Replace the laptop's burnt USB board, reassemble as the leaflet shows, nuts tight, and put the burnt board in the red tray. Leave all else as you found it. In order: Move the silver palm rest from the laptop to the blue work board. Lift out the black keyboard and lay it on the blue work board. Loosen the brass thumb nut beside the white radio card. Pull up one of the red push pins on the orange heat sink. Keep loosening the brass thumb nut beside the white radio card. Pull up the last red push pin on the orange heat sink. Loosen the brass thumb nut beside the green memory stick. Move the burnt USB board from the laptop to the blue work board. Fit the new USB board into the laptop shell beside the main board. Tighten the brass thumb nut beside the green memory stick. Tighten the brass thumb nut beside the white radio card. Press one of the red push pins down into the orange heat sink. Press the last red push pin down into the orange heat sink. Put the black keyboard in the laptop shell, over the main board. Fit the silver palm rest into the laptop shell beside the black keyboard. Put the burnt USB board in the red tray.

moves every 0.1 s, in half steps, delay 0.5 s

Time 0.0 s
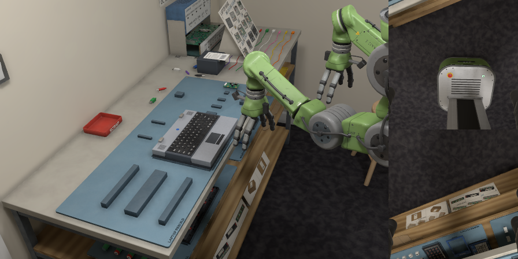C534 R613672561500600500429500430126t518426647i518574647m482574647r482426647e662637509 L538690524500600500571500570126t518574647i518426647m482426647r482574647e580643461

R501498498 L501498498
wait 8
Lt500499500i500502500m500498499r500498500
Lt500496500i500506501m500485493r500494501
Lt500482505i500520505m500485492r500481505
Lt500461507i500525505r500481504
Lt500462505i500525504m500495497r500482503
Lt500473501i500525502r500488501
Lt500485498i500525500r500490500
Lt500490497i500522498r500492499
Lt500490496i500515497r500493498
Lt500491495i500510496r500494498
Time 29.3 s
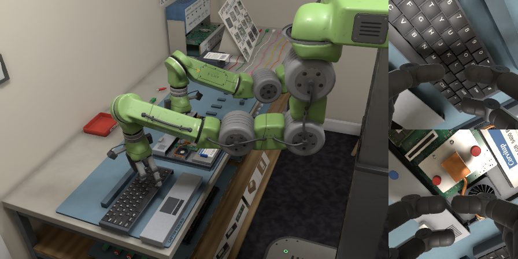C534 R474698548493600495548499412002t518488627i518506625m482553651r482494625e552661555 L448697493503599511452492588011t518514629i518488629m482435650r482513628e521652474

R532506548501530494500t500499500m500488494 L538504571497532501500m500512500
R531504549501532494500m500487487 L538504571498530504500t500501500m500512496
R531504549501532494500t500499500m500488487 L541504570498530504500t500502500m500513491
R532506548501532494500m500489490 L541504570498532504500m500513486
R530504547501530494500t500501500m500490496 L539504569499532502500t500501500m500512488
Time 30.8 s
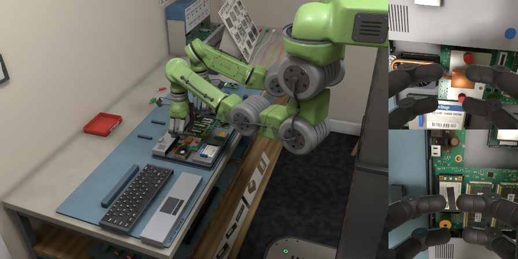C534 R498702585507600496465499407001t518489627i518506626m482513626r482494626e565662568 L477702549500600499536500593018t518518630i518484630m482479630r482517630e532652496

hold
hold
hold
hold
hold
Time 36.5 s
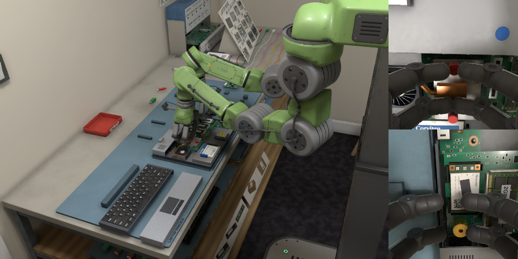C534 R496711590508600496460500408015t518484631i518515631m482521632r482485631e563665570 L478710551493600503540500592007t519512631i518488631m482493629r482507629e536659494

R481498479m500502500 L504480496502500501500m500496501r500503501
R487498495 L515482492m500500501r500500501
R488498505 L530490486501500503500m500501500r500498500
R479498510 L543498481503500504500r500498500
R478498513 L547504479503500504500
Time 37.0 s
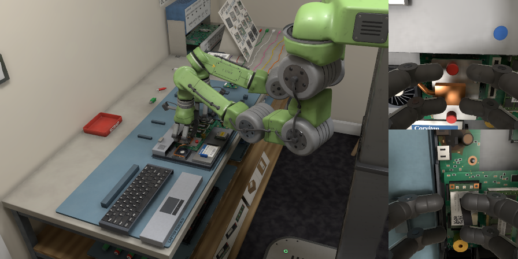C534 R499712587508600496460500408015t518484631i518515631m482513630r482485631e566666568 L479710552493600503540500592020t519519631i518483631m482485629r482516629e536659494

R489500517r500505498 L545506478502500505500
R503500517 L539510481
R512498517 L527516487
R518496513 L514520494500500500500
R524500505r500499500 L505522498
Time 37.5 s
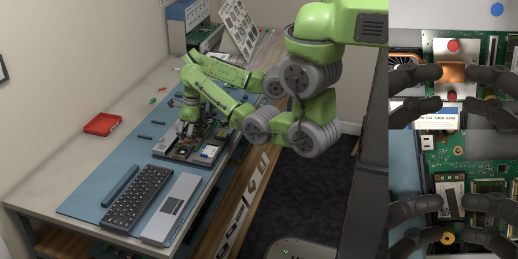C534 R495712586509600497459500409015t518484631i518515631m482515630r482481632e562665568 L485706549491599504540500592019t518517630i518483630m482482631r482518631e541660490

R524502501 L502516501
Rm500494498 L502506501
Rm500492498
Rm500491498
Rm500490497
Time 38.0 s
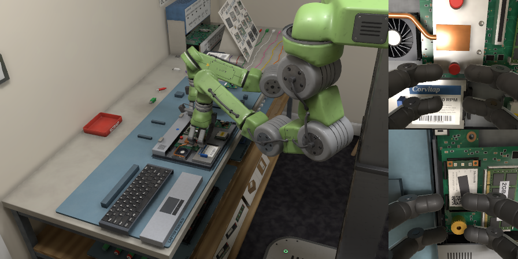C534 R495711590508600496460500408015t518484631i518515631m482519632r482485630e562665570 L492710545488599506540500592019t518517630i518483630m482482631r482518631e548664483

R504502504m500489497
Rm500488496
L501500503
Rm500487495
hold
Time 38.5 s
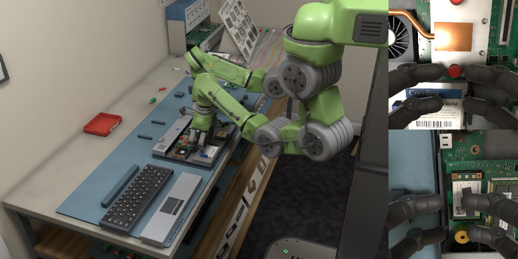C534 R497711590508600496460500408015t518484631i518515631m482521632r482484630e564665569 L492712545488599506540500592019t518517630i518483630m482482631r482518631e548665483

Rm500487494
R504500506502502501500m500487494
Rm500486494
R504500509 Lt500498500i500502500m500503500r500497500
R510500512m500486493 Lt500496500i500505500m500505500r500495500
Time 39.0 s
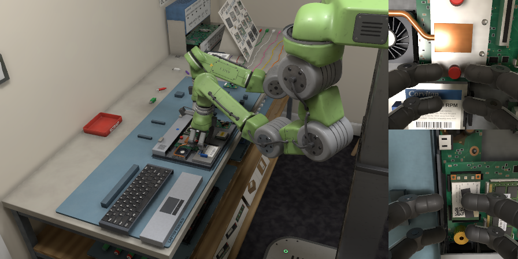C534 R497711589508600496460500408015t518484631i518515631m482519632r482484630e564665569 L492712545488599506540500592019t518517630i518483630m482482631r482518631e548665484

R514500512 Lt500496500m500505500r500495500
R508500497 Lt500496500i500505500m500505500r500495500
R500502478m500499500 Lt500497500i500505500m500505500r500495500
R489500468m500508504 Lt500497500i500500501m500505500r500495500
R484498470m500510505 Lt500499500m500505500r500495500
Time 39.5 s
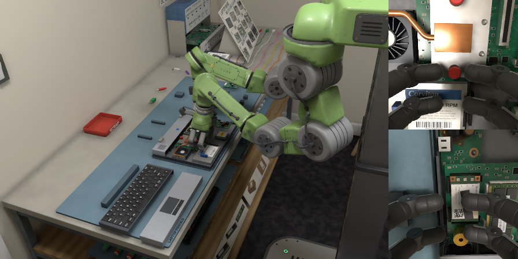C534 R498712589508600496460500408015t518484631i518515631m482517632r482484630e565666569 L492712545488599506540500592018t518517630i518483630m482482631r482517631e548665484

R484498487 L503500499t500502500i500499500m500505500r500495500
R488498505 Lt500497498i500507497m500505497r500495497
R486498511m500502501r500501500 Lt500488492i500519488m500516488r500484488
R476498512 L500500500501500503500t500481486i500528478m500525478r500475478
R481500515 L497502501504500513500t500482487i500528478m500525479
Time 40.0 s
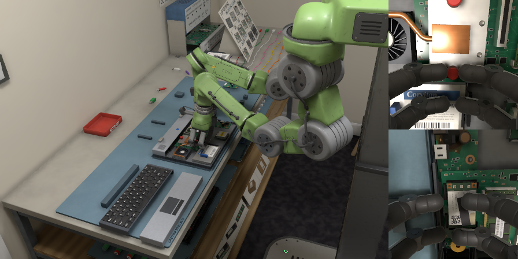C534 R498712587508600497460500409015t518484631i518515631m482507627r482484630e566666568 L492712546488599505540500592009t518512631i518487631m482490631r482510631e548665484

R496500516r500505499 L498504499510500525500t500481485i500531474m500526477r500474477
R509498518r500505499 L500502500513500531500t500481486
R514498516r500502500 L498498499515500532500
R521498508 L496496500513502527500
R526500502m500496498r500499500 L495496502510502521500
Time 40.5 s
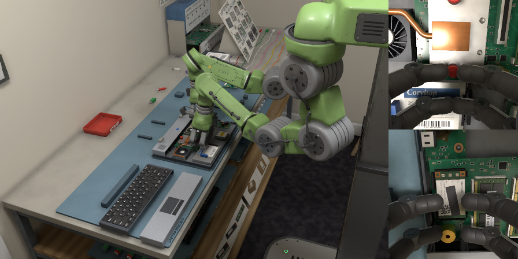C534 R494712587508600497459501409015t518484631i518515631m482515631r482481632e561665568 L493712545487599506540500592007t518510630i518488631m482495629r482505629e548665483

R527502505 L496498503507500517500t500480483m500526478r500474478
R522502505m500492497 L496498503506500514500
R513502493 L496498503506500514500
R500502478m500493497 L496498503505500512500
R488500471m500498500 Lt498480483i500529475
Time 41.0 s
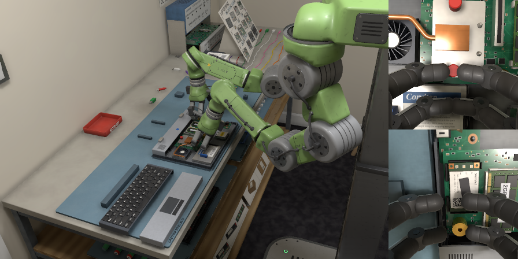C534 R495711590508600497460500408015t518484631i518515631m482520632r482485631e562665570 L492712545464592516540500592006t519511631i518489631m482495628r482505628e557671474

R482498473m500501501 L496500503
R488498483m500502501
Rm500502501 Lt500481485i500527479m500524481r500477481
Lt501479482i500529476m500526478r500475478
hold
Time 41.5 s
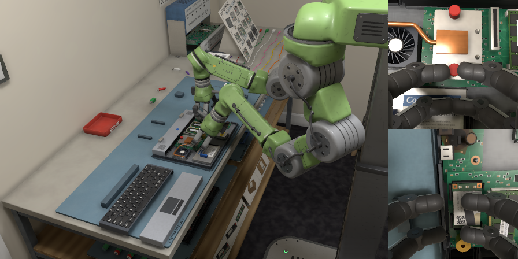C534 R499712588508600497460500408015t518484631i518515631m482514630r482485631e566666568 L491712546454587520540500592006t520511631i518489630m482495628r482505628e560673469

R500500500 Lt500484487i500524483m500521484r500479484
R496500504 Lt499493495i500509495m500508495r500492495
R491498509 Lt499500500i500500501m500500501r500499500
R483498512 Lt500502500i500499500m500499500r500501500
R477498511 Lt500503500i500498500m500498500r500502500
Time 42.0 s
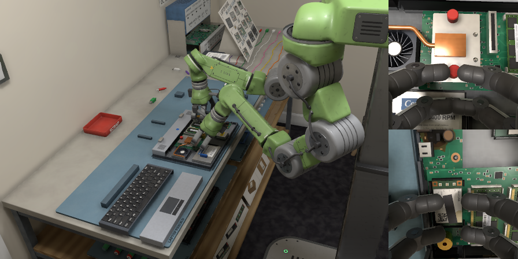C534 R497712585508600497459500409015t518484631i518515631m482515631r482484631e565666567 L491711546453586521540500592006t518511631i518489630m482495629r482505628e560673469

R484500514r500504499 Lt500503500i500497499m500498499r500502499
R496500516 Lt500505500i500494500m500493500r500507500
R507500517r500505498 Lt500505500m500488502r500511502
R514496516r500501499 L504498497t500503499m500487502r500512502
R522496509 L504490497m500488503r500511503
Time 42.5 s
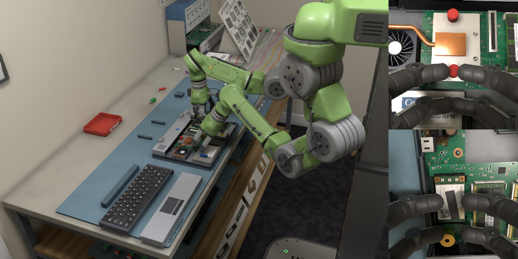C534 R496712586508600497459500409015t518484631i518515631m482515631r482482631e563666568 L491711546453586521540500592007t518511631i518489631m482493630r482506629e560673469

R528500503m500497498 L503480499m500491502r500508502
R528500503m500494497r500499501 L498476504500500500500m500499501r500502501
R524500505m500492497 L496478504498500495500m500503500r500498500
R513500493m500490496 L487482507494500486500m500505500r500496500
R500500478m500491496 L481488511488500478500
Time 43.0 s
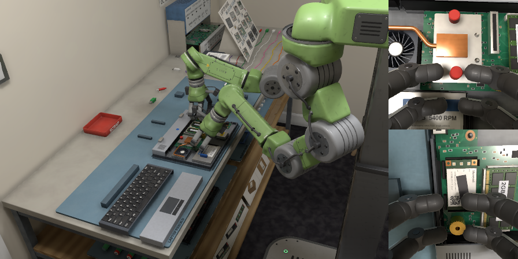C534 R494712590508600497460500408015t518484631i518515631m482519632r482486630e561665570 L490711546453586521540500592019t518518631i518483631m482485629r482515629e560673469

R488500470m500496499 L473488513487500473500
R482500473m500501501 L471486512487500469500
R484498487m500503502 L472486511486500466500
R489498504m500503501 L472486511487500469500
R484496510 L474484512488500471500
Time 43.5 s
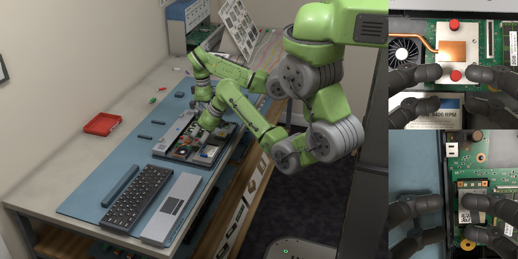C534 R500712590508600497460500408015t518484631i518515631m482516631r482485631e566667569 L489707547458589519540500592020t518518630i518482631m482480631r482519631e558671473

R477496511r500502499 L477488511490500475500
R485498512r500504498 L481492506491500482500
R498500517r500505497 L487494503495500488500
R510500516r500505498 L496496498498500495500
R517496515r500501500
